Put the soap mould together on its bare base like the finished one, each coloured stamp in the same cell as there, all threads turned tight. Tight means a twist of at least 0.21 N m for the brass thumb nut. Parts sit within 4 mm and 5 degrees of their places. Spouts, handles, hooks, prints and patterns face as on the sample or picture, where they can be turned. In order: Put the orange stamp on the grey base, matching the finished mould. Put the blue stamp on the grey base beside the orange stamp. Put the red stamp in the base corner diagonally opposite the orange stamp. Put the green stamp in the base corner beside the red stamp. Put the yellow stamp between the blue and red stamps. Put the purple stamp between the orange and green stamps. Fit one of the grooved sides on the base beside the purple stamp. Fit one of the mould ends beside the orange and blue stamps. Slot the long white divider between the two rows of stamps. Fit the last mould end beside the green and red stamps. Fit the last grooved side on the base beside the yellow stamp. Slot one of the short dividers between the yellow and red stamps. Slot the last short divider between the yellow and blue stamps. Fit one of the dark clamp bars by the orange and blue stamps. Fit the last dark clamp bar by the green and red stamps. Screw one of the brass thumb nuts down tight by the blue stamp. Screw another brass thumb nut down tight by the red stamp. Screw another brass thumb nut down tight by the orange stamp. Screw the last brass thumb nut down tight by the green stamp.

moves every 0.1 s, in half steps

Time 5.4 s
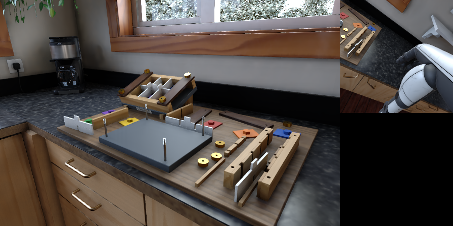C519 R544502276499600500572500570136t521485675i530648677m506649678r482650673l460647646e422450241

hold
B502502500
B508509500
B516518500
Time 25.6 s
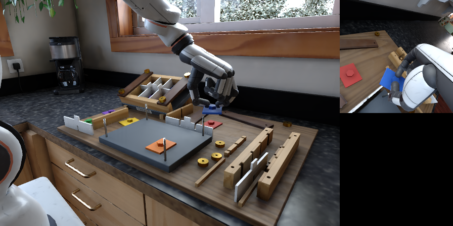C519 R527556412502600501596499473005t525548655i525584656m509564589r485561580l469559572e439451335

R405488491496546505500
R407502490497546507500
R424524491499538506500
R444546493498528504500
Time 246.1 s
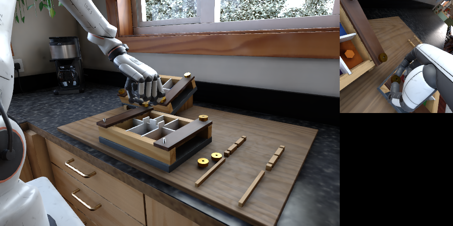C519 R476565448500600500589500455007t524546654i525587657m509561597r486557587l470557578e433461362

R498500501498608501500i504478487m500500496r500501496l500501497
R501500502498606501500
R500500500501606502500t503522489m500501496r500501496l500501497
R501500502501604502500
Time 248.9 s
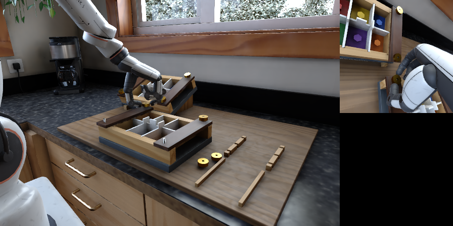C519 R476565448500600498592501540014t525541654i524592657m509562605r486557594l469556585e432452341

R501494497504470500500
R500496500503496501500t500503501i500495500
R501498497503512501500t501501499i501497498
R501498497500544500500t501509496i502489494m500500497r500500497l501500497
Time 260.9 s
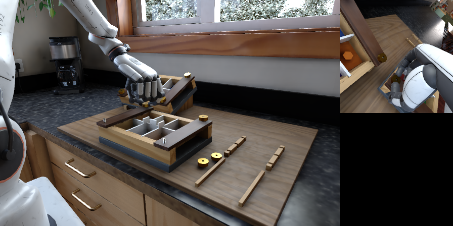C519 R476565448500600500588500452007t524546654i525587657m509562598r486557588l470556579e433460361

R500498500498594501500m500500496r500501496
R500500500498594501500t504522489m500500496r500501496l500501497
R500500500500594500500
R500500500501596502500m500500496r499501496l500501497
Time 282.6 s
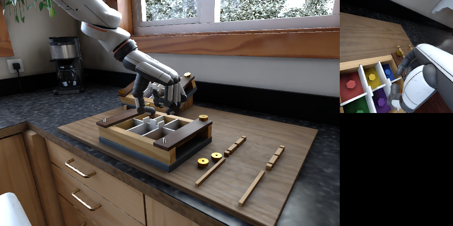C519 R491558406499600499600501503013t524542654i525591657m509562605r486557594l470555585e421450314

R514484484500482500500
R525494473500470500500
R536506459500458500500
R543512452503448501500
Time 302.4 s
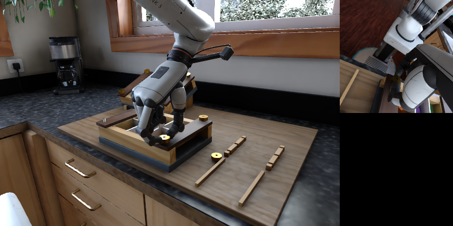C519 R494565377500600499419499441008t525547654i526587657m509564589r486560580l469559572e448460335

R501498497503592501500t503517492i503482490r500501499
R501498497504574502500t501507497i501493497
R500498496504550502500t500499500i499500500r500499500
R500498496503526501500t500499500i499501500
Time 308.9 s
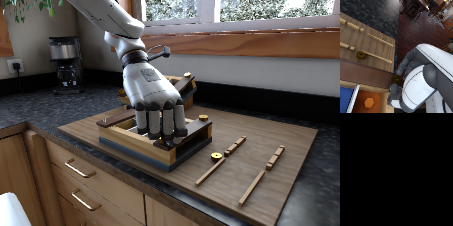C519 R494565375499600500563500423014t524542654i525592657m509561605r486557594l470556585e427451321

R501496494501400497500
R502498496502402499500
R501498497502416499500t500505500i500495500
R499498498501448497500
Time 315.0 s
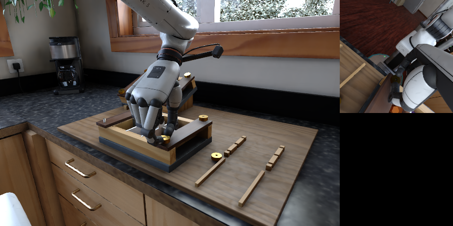C519 R493564376500600499441499419007t524546654i525587656m509563591r486558581l469559573e445460336

R502502499503602501500
R502502499501600502500t503518491i503483491m500501499
R501502497501580502500t501507497i501493497m500499500r500499500l500500501
R500502496503552501500t499500500i500501500m500499501r501499501
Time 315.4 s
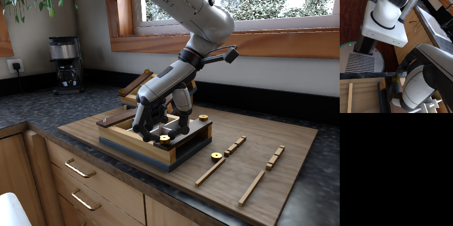C519 R494564377500600498403499476008t524546654i525587656m509564589r486559580l469559572e451460331

R500500496503526501500t500499500m500499501
Rt500498500i499503500
R499500498t501498500i500502500
Rt501497500i500503500
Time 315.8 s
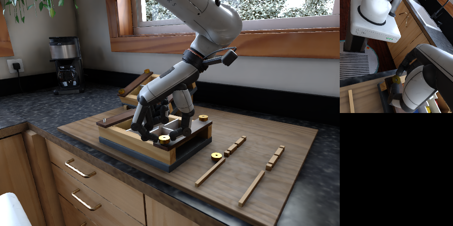C519 R494565377499600499401499487012t524543654i525590656m509563590r487559581l469559573e451460330

R499500498502498499500t501497500
R499498498502486499500t500498500
R499498498500468500500m500499506r500499505l500499502
R496500498500440500500m500500508r499498505l501497507
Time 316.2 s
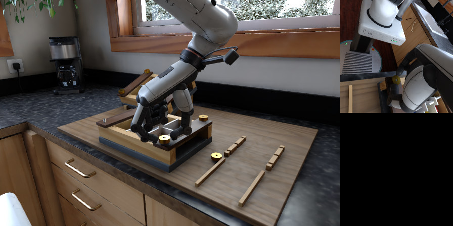C519 R494565377499600500404499471015t524541654i525591656m509562593r487558584l468559574e451460331

R496500498500414500500m500500509r499499504l501498504
R496500498499402498500m500500509r499500507l502497505
R498500497497400499500r500500506l501498504
R498498497497400499500m500500505r500500506l501498504
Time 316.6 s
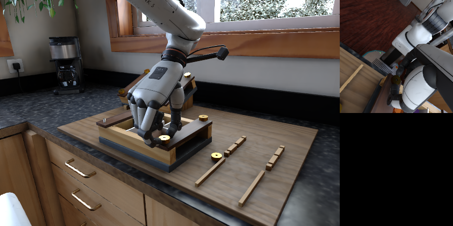C519 R493565376499600500447500415015t524541654i525592656m509562604r486557591l470555581e445459335

R498498497499398498500r500500503
R497498495499398498500r500500502l500501502
R499498494499398498500
R500498496499400498500l500501502
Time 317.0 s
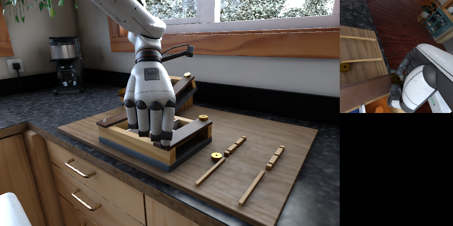C519 R493565375499600500520501402015t524541654i525592656m509562605r486557594l470555584e434454330

R501498497499400498500
R502496496499400498500
R501496494501398497500
R500498496501398497500
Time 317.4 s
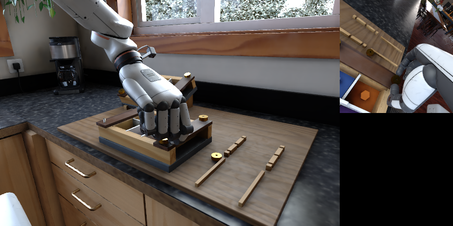C519 R494565375499600499582501443015t524541654i525592656m509562605r486557594l470556585e422450314

R501498497501404497500t501502500i500498500
R501498497502434499500t500505500i500495500
R499498498502466499500
R500500500502492499500i500500499
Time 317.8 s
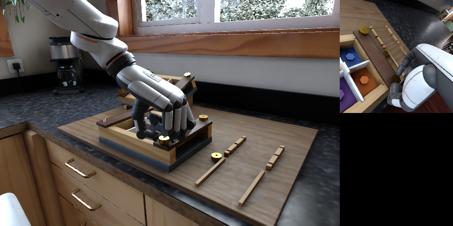C519 R494565375499600499598501481010t524544654i524590657m509562605r486557594l470556585e414449299

R500500500502512499500t501501499i501496498
R500500500502546499500t501509496i502487494m500500497r500501497l501500497
R498500501500580500500t503518492i504479490m500499495r500500496l501501496
R497500502500598500500t503521490i504478489r500500496
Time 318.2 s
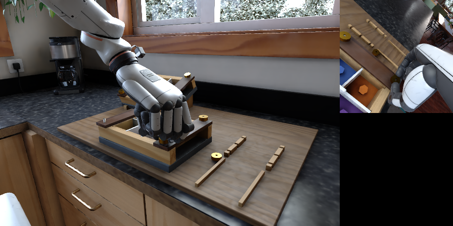C519 R494565375500600500582500443007t523546654i525587656m509562602r486557591l470556582e419449307

R498500504498602501500t504522490m500500495r500500496l501501496
R499500503498602501500i504479490m500500495r500500496
R499500503498602501500i504479489r500501496l501501497
R499502503499600503500t505522489m500500496r500501496l500501497
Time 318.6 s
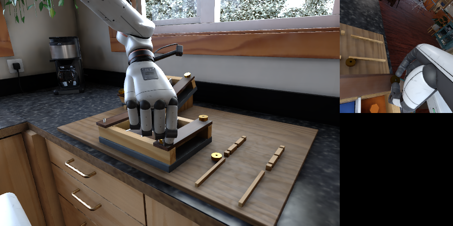C519 R493564375500600500521500402007t523546654i525587656m509561596r486558586l470557578e431453327

R501502502501602502500m500500496r500501496l500501497
R501502502501602502500
R501502502501600502500m500501496r499501496l500501497
R502502499501602502500
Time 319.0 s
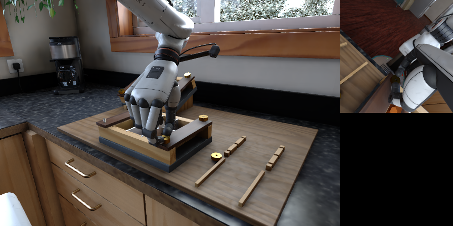C519 R493564376500600499448500415007t523546654i525587656m509562591r486558582l470559574e443458335

R502502499501600502500
R502502499501600502500i504479489m500502498r500502498l500501498
R502502499503600501500t504518492i503483492m500501499r500501499l500500499
R501502497503578501500t501507497i501493497
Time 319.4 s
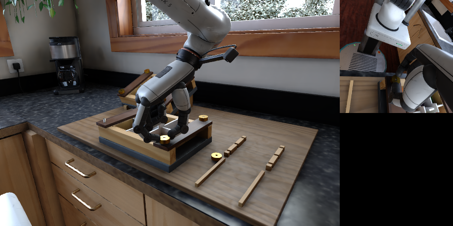C519 R494564377500600499404500471008t523546654i525586656m509564589r486560580l469559572e450460333

R501500497503550501500t500499500i500501500m500499501r500499501l500499501
R501500497503526501500
Rt501498500i500502500m500499501
Rt501497500i500502500
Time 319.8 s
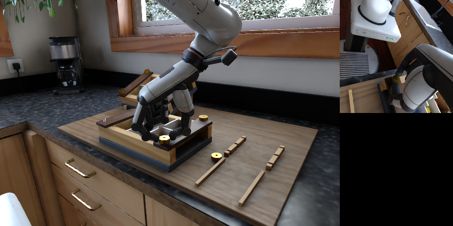C519 R494564377500600499401499487011t522544654i525588656m509563590r486559581l468559573e451459329

R499500498t500497500i499503500
Rt500498500
R498500497500488500500i499502500m500500502r500500501l501500501
R498498497500470500500t501500500i500501500m500499508r500500505l501500502
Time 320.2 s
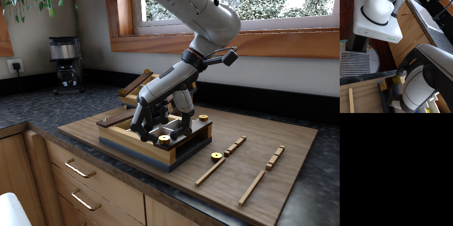C519 R494565376499600500402499481014t522541654i524591656m509562592r486558581l469559574e451459330

R498498497500442500500m500500509r500499505l501498508
R499500498500418500500t502500500m500500509r500499510l500499505
R497500499499404498500m499500507r500499507l500499503
R496500498497398499500r500500506l500500502
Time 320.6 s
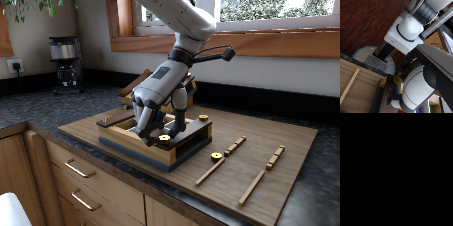C519 R494565376500600501432500427014t524541654i525592656m509562603r486557591l469557579e448460334

R498498497497400499500m500500503r500500503
R498498497497400499500l501500502
R498498497499398498500l501500502
R498498497499398498500m500500501
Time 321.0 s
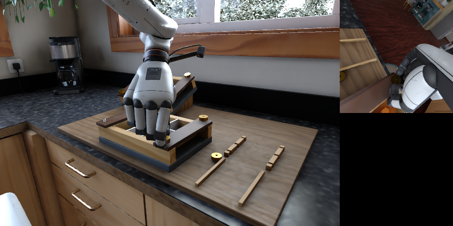C519 R493565376499600501499501400014t524541654i525592656m509562605r486557593l470557582e438456333

R500498496499398498500l500499502
R500498496499400498500
R500496496501400497500
R501496497501398497500l501499501
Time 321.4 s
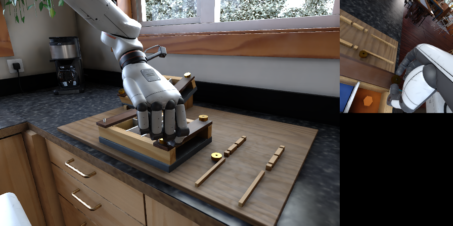C519 R494565375499600500568501427014t524541654i525592656m509561605r486557593l469556584e426451319

R501498497501400497500
R501498497502402499500t500501500i500499500
R500498496502430499500t500505500i500495500
R500498496502464499500
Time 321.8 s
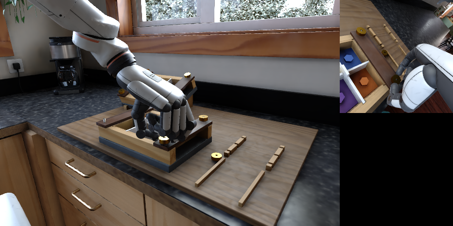C519 R494565375499600499598501479011t524544654i524590657m509561605r486557594l470555584e415449301

R500498500502492499500i499500500
R500498500502510499500t500499500i500497499
R500500500501540497500t501508496i502489495m500500497r500500497l500501498
R500500500500572500500t502517492i504480490m500499495r500500496l501500496
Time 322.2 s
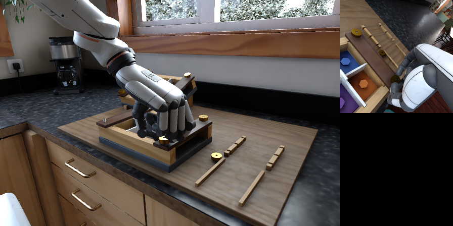C519 R494565375500600500592500461008t524545654i525588656m509561603r486557592l470556583e416449302

R498500501500590500500t503521490i505478488r500500496l501501496
R499500503498594501500i504481490m500500495r500500496l501501496
R499500503498596501500t506522490i503480490m500500495r500500496l501501496
R500502504498594501500t506523490i501479490r500500496
